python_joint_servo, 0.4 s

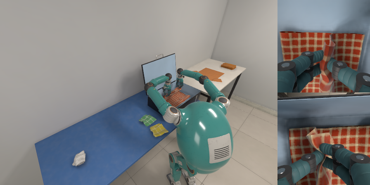R joints 126 41 -99 43 -77 88 2, 696 -212 106, 5 -17 -98, -90 -43 3, 0, tips 0 -8 145, 12 2 146, -12 2 145. L joints 127 47 -82 86 -75 88 91, 539 46 135, -2 -2 -100, 91 42 -2, 0, tips 0 10 145, 12 -5 147, -12 -6 148. Torso joints 365. Base. Camera -578 661 1011, 80 -21 -56, -26 -97 -1
right.servo_j([2.202, 0.716, -1.727, 0.749, -1.341, 1.530, 0.028])
right.gripper.move(0.000)
right.move_thumb(0.000, -0.008, 0.145)
right.move_index(0.012, 0.002, 0.146)
right.move_middle(-0.012, 0.002, 0.145)
left.servo_j([2.216, 0.825, -1.439, 1.502, -1.301, 1.543, 1.591])
left.gripper.move(0.000)
left.move_thumb(0.000, 0.010, 0.145)
left.move_index(0.012, -0.005, 0.147)
left.move_middle(-0.012, -0.006, 0.148)
torso.move(0.365)
base.move(0.000, 0.000, 0.000)

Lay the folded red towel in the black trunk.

right.servo_j([2.193, 0.729, -1.786, 0.836, -1.350, 1.544, 0.098])
right.move_thumb(0.000, 0.023, 0.124)
right.move_index(0.012, -0.022, 0.130)
right.move_middle(-0.012, -0.021, 0.131)
left.servo_j([2.170, 0.819, -1.457, 1.565, -1.264, 1.484, 1.638])
left.move_thumb(0.000, -0.024, 0.123)
left.move_index(0.012, 0.021, 0.131)
left.move_middle(-0.012, 0.023, 0.130)
